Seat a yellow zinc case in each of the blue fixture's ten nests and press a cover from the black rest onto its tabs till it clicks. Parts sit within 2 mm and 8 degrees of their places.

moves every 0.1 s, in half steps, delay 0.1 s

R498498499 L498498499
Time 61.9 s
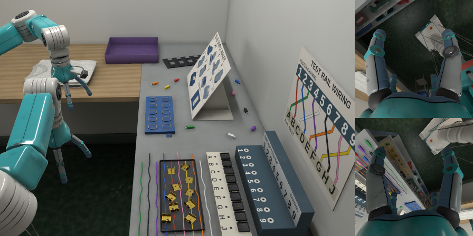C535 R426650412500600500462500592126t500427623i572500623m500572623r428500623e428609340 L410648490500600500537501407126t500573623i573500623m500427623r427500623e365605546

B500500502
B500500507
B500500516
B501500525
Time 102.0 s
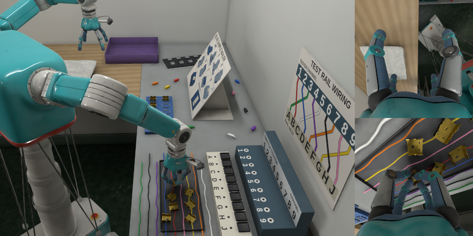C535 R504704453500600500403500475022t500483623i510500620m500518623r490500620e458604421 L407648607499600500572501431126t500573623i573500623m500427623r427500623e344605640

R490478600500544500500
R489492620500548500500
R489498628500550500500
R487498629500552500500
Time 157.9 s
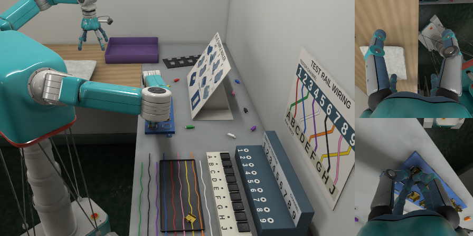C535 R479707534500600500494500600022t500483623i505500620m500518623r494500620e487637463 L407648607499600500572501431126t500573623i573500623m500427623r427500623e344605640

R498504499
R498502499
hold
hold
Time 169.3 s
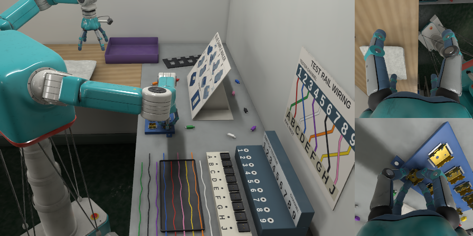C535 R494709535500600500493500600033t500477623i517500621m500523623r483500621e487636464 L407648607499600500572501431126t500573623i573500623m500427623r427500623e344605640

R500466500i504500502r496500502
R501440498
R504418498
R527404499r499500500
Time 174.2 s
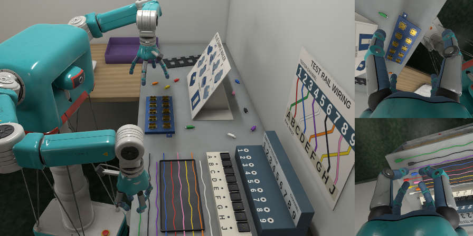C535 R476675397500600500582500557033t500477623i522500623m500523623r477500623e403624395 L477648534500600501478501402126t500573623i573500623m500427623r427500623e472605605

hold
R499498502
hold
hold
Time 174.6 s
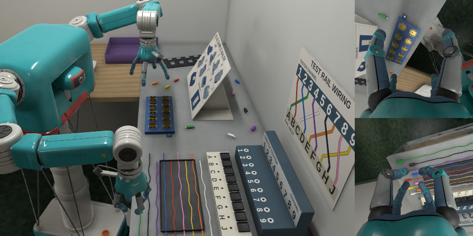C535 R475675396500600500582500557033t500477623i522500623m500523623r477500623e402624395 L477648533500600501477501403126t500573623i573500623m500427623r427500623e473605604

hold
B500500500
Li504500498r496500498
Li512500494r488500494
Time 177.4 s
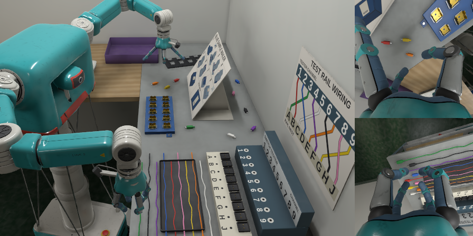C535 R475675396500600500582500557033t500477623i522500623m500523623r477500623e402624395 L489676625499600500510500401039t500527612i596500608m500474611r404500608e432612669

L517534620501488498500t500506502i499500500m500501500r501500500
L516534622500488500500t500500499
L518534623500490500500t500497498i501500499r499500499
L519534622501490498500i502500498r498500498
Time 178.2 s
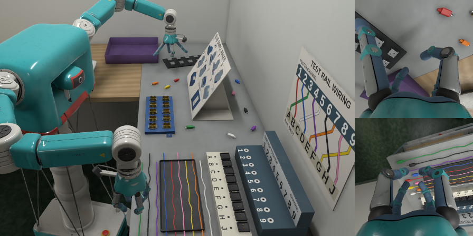C535 R475675396500600500582500557033t500477623i522500623m500523623r477500623e402624395 L496692679500600499527499404036t500525611i593500612m500476611r407500612e428617672

L514550594501492498500i502500498r498500498e538540490
L510554560501492498500i502500498r498500498e529538489
L503554528503492499500i502500498r498500498
L500538510i505500496r498500498
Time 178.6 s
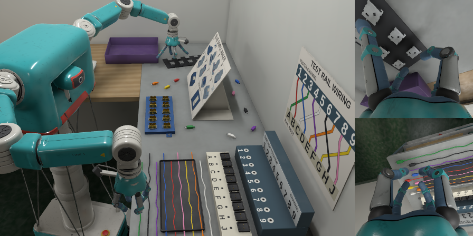C535 R475675396500600500582500557033t500477623i522500623m500523623r477500623e402624395 L498704693500600500533500406036t500525611i591500613m500476611r409500613e435625670

L498522503r498500498
hold
L498500499
Lr496500497
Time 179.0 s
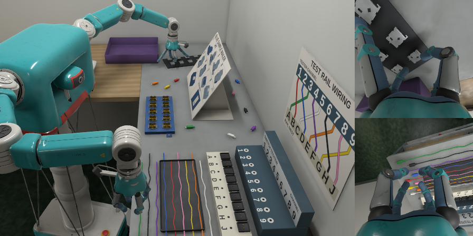C535 R475675396500600500582500557033t500477623i522500623m500523623r477500623e402624395 L498708694500600500533500406036t500525611i595500609m500476611r410500614e435626669

hold
Lr496500496
Lr497500497
Lr497500497
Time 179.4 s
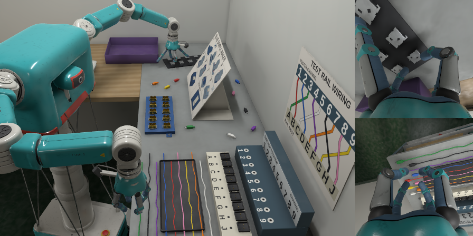C535 R475675396500600500582500557033t500477623i522500623m500523623r477500623e402624395 L498708694500600500533500406036t500525611i596500609m500476611r408500612e435626670

Lr498500498
Lr498500498
hold
L497496501
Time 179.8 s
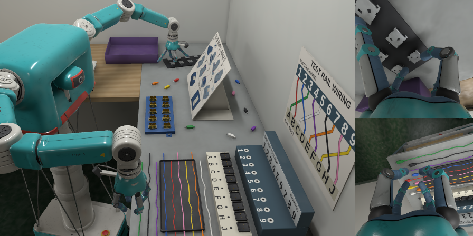C535 R475675396500600500582500557033t500477623i522500623m500523623r477500623e402624395 L498708694500600500533500406036t500525611i596500609m500476611r410500614e435626669

hold
hold
hold
L497504498
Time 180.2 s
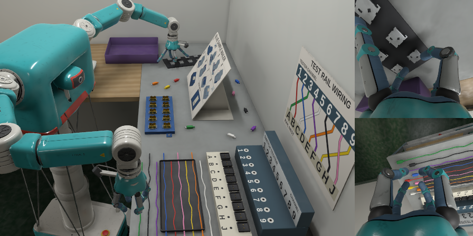C535 R475675396500600500583500557033t500477623i522500623m500523623r477500623e402624395 L498707694500600500533500406036t500525611i596500609m500476611r410500614e435626670

L493510496
L492510497
L494506498
hold
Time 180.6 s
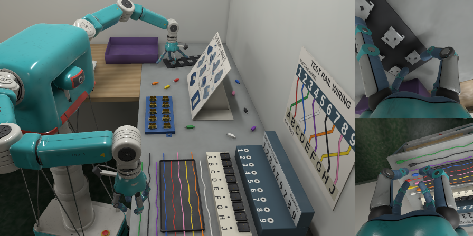C535 R475675396500600500583500556033t500477623i522500623m500523623r477500623e402624395 L497710693500600500533500406036t500525611i596500609m500476611r410500614e435627670

hold
hold
hold
hold
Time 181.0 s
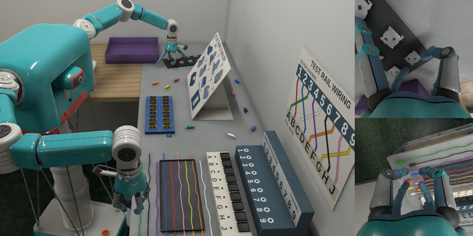C535 R475675396500600500583500556033t500477623i522500623m500523623r477500623e402624395 L497710693500600500533500406036t500525611i596500609m500476611r410500614e435627670

L499506502
L500512500
L500512500
L499508502
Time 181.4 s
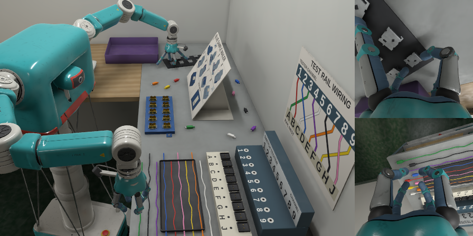C535 R475675396500600500583500556033t500477623i522500623m500523623r477500623e402624395 L497712693500600500533500406036t500525611i596500609m500476611r410500614e435628670

hold
L498498499
hold
hold
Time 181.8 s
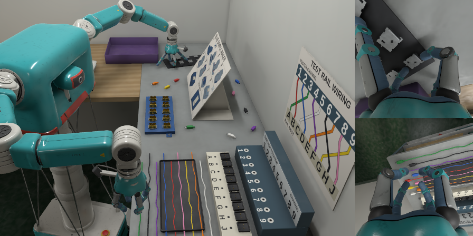C535 R475675396500600500583500556033t500477623i522500623m500523623r477500623e402624395 L497713693500600500533500406036t500525611i596500609m500476611r410500614e436628670

Lt500496500m500504500r494500495
Lt500495500
Lt500495500m500505500
Lt500496500m500505500r497500497
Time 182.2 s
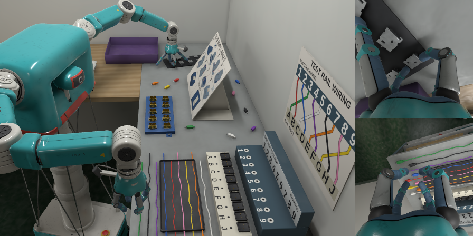C535 R475675396500600500583500556033t500477623i522500623m500523623r477500623e402624395 L497713693500600500533500406028t500520611i596500609m500479611r405500610e436628670

Lt500497500m500505500
Lt500499500m500501500
Lt500500498i499500500m500503498r499500499
Lt500498497i497500502m500505496r501500501
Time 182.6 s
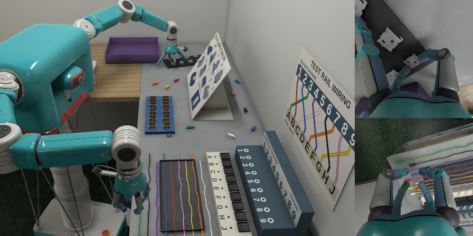C535 R475675396500600500583500556033t500477623i522500623m500523623r477500623e402624395 L497713693500600500533500406024t500519611i595500610m500481611r407500611e435628670

L499496502t500498498i495500504m500505497r503500502
L499484502t500496499i496500503m500505498r504500503
L498470496498498499500i498500502r504500503
L496458473500488500500r506500504
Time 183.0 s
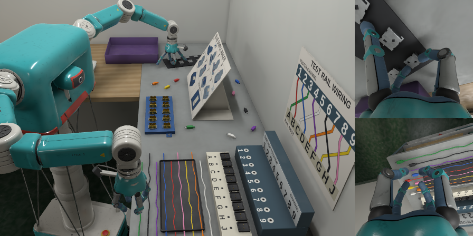C535 R475675396500600500583500556033t500477623i522500623m500523623r477500623e402624395 L497710693500600500534500406024t500519611i587500616m500482611r411500614e435626670

L495456446500480500500i500500499
L496470413500476500500
L494488385499474502500i498500501m500506497r504500502
L493496372499472502500i494500503r504500502
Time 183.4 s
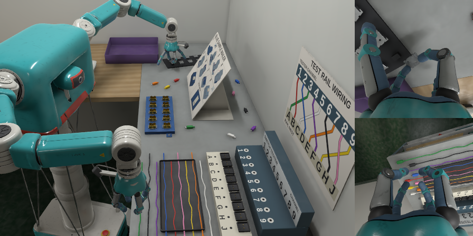C535 R475675396500600500583500556033t500477623i522500623m500523623r477500623e402624395 L497704674500600500550500413024t500519611i586500616m500482611r416500618e431620671

L495496368500470500500
L493496367498468499500i495500503r503500502
L492498369497468501500
L494498370499468502500e538508480
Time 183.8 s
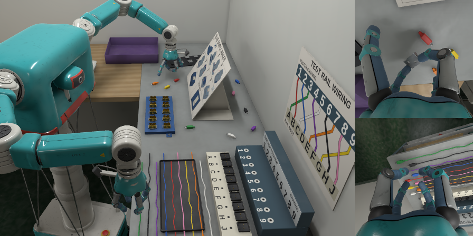C535 R475675396500600500583500556033t500477623i522500623m500523623r477500623e402624395 L496704645500600500568500427024t500519611i580500619m500482611r420500620e434620669

L493498367499466502500
L493498367500466500500
L492498369500466500500
L494496370499466502500
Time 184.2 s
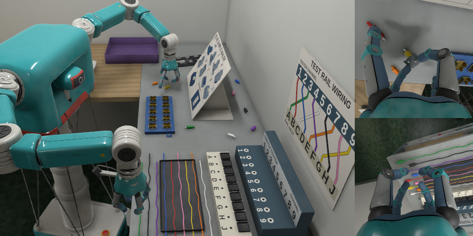C535 R475675396500600500583500556033t500477623i522500623m500523623r477500623e402624395 L495704615500600500584500446024t500519611i580500620m500482611r421500620e446624662

L494498370499466502500
L493498367500466500500e568520428
L493496367498468499500
L492496369498468499500
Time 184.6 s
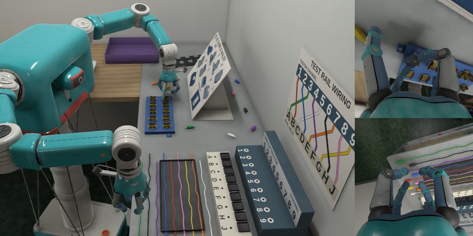C535 R475675396500600500583500556033t500477623i522500623m500523623r477500623e402624395 L494704586500600500595500469024t500519611i580500620m500482611r421500620e461629647

L492498369500468500500
L492498369500470500500
L494496370500470500500
L493496375500472500500
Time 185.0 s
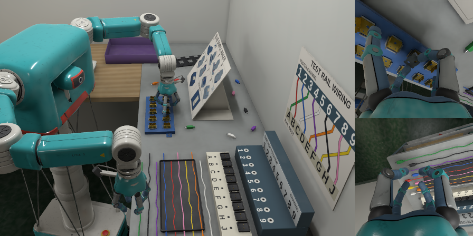C535 R475675396500600500583500556033t500477623i522500623m500523623r477500623e402624395 L493704557500600500600500492024t500519611i580500620m500482611r421500620e473634624

L494498385498474499500
L495500405498478499500
L494504426500482500500
L496508456500490500500
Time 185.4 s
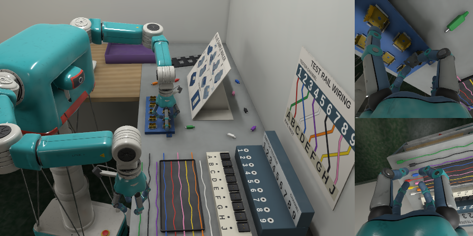C535 R475675396500600500583500556033t500477623i522500623m500523623r477500623e402624395 L493705535500600500600500509024t500519611i580500620m500482611r421500620e476637604

L497512483
L497506498498500499500
L497500501
hold
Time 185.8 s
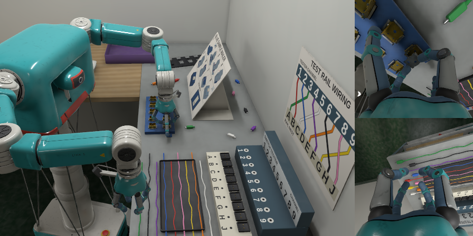C535 R475675396500600500583500556033t500477623i522500623m500523623r477500623e402624395 L493707533500600500599500510024t500519611i580500620m500482611r421500620e476639602

hold
hold
hold
hold
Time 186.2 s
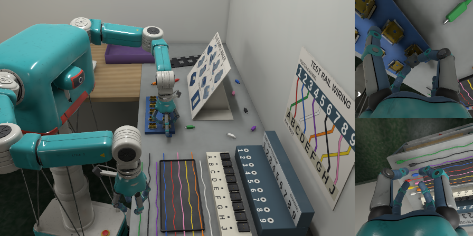C535 R475675396500600500583500556033t500477623i522500623m500523623r477500623e402624395 L493707533500600500599500510024t500519611i580500620m500482611r421500620e476639602

hold
hold
hold
L503496507500506500500
L506498509500510500500
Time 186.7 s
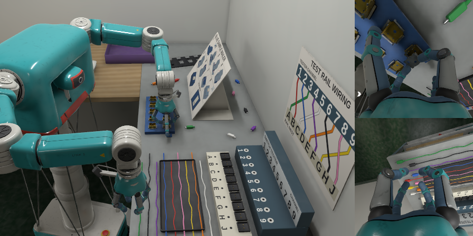C535 R475675396500600500583500556033t500477623i522500623m500523623r477500623e402624395 L493707533500600500600500510024t500519611i580500620m500482611r421500620e476639602

L506500506500508500500
L502500501
L498504499
L497506501
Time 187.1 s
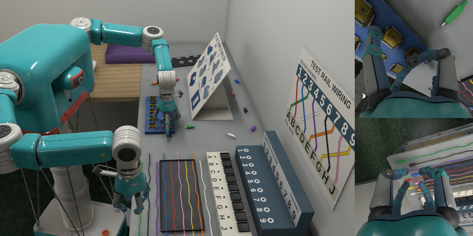C535 R475675396500600500583500556033t500477623i522500623m500523623r477500623e402624395 L494707534500600500600500505024t500519611i580500620m500482611r421500620e476639603

L497506501
L497504501
L497504501
L497502501
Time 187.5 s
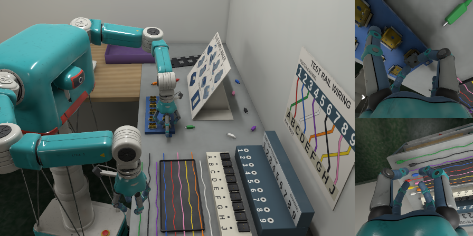C535 R475675396500600500583500556033t500477623i522500623m500523623r477500623e402624395 L494709534500600500600500505024t500519611i580500620m500482611r421500620e476640603

L497500501
L497500501
hold
hold
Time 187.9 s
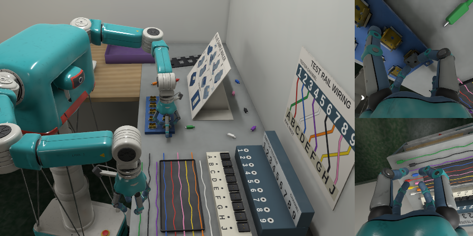C535 R475675396500600500583500556033t500477623i522500623m500523623r477500623e402624395 L494709534500600500600500505024t500519611i580500620m500482611r421500620e476640602

L497498501t500497498m500504498
Lt500499499m500501499
Lt500501500m500499500
Lt500502500m500498500
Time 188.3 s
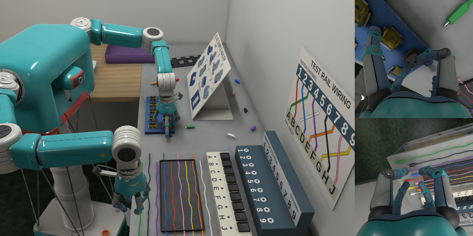C535 R475675396500600500583500556033t500477623i522500623m500523623r477500623e402624395 L493709534500600500600500505024t500519611i580500620m500482611r421500620e476640602

Lt500504500m500496500
Lt500505500i501500499m500495500r499500499
Lt500506500i509500495m500493500r491500495
Lt500504500i511500493r489500493
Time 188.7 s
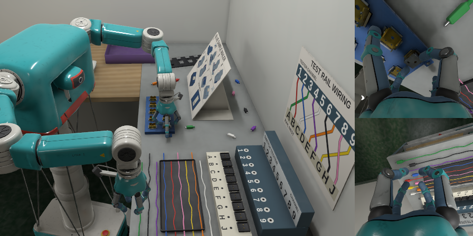C535 R475675396500600500583500556033t500477623i522500623m500523623r477500623e402624395 L493710534500600500600500505035t500525611i582500619m500477611r418500619e476640603

Li511500492r490500493
Li508500494r492500494
L499494502i506500495r492500493
L502492501i504500497r493500494
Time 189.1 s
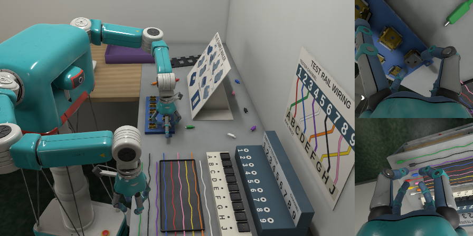C535 R475675396500600500583500556033t500477623i522500623m500523623r477500623e402624395 L493709534500600500600500505040t500527611i595500610m500473611r409500613e476640603

L506490502r494500495
L519490503i502500498r497500497
L533494505r497500497
L528500505
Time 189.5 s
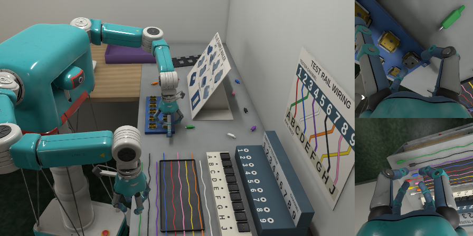C535 R475675396500600500583500556033t500477623i522500623m500523623r477500623e402624395 L498708535500600500600500505040t500527611i595500610m500473611r406500611e476639602

L518508502i502500498r498500498
L506518502
L500522500
L501522503r498500498
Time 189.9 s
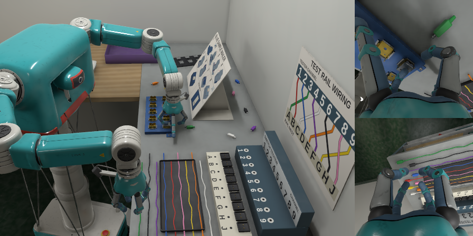C535 R474675396500600500583500556033t500477623i522500623m500523623r477500623e402624395 L500710535500600500600500505039t500527611i594500610m500475607r407500611e476641601

Lm500498505
Lm500497507r498500498
Lr498500498
L501512503t500498500i502500498m500499506r496500496
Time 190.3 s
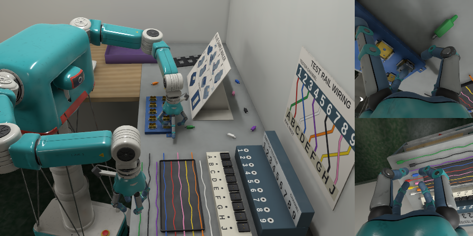C535 R474675396500600500583500556033t500477623i522500623m500523623r477500623e402624395 L500711535499600499600501505039t500527611i595500610m500475607r408500612e476641601

L501506503t500497499i501500499m500498504r496500497
L501498503t500495498i499500501m500501502r498500499
L501492503i497500503r502500501
L501484503i495500504m500502500r505500504
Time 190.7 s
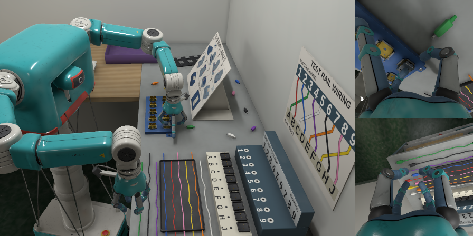C535 R475675396500600500583500556033t500477623i522500623m500523623r477500623e402624395 L500710535499600500600501505034t500522609i593500612m500476609r408500612e476641601

L499478509t500498500i495500504m500503500r504500503
L498476518500502500500t500499500r502500501
L498482542500510500500t500503502i505500496m500498503r491500492
L498488571500520500500i507500494r489500491e497480565
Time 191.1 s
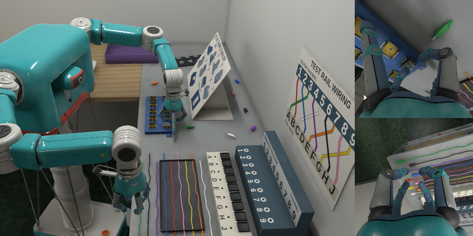C535 R475675396500600500583500556033t500477623i522500623m500523623r477500623e402624395 L500706540500600500600500502031t500522610i590500614m500477609r413500616e476638606

L499494598500524500500m500498502r489500491
L498496614500526500500
L495498625500528500500i503500497r498500498
L497498629500530500500
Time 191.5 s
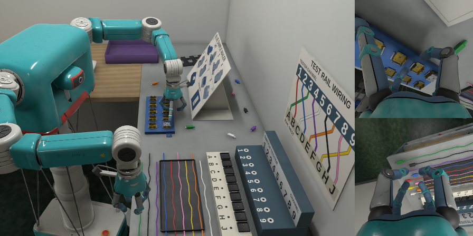C535 R475675396500600500583500556033t500477623i522500623m500523623r477500623e402624395 L500706564500600500598500482036t500524611i594500611m500475611r403500608e471634628

L499498627500530500500i503500497
L497498629500532500500i502500498
L499496627500532500500
L499496627501532498500
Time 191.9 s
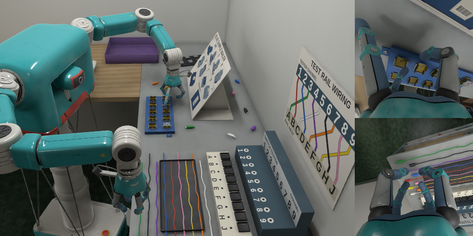C535 R475675396500600500583500556033t500477623i522500623m500523623r477500623e402624395 L499706592500600500591500459036t500525611i593500612m500475611r404500609e459630649

L499498627501532498500i502500498
L497498629500534500500
L497498629500534500500i502500498e444470547
L499498627500534500500i502500498e446476541
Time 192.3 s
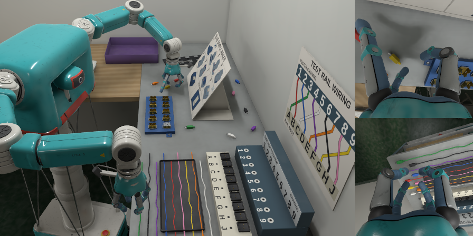C535 R475675396500600500583500556033t500477623i522500623m500523623r477500623e402624395 L499706621500600500578500437036t500525611i592500613m500475611r404500609e446624662

L500496625500532500500i502500498e450484534
L497498629503532499500e455482527
L497498629501532498500
L499498627500532500500
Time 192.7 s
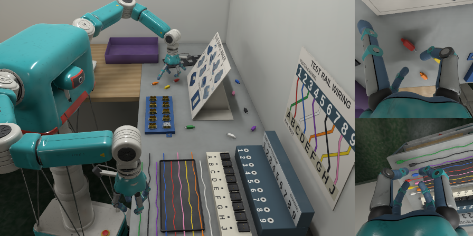C535 R475675396500600500583500556033t500477623i522500623m500523623r477500623e402624395 L498706649500600500560500420036t500525611i590500614m500475611r404500609e436621669

L499496627500532500500
L499498627501530498500
L499498620501528498500
L499498613502528501500
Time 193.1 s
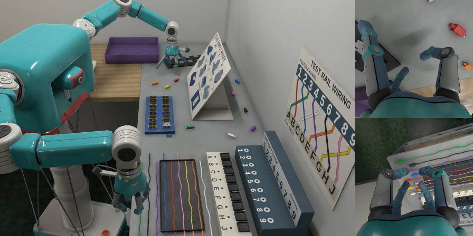C535 R475675396500600500583500556033t500477623i522500623m500523623r477500623e402624395 L498706677500600500541499409036t500525611i590500614m500475611r404500609e432621671

L498502593502524501500
L499506569501518498500
L499508540501510498500
L499510516
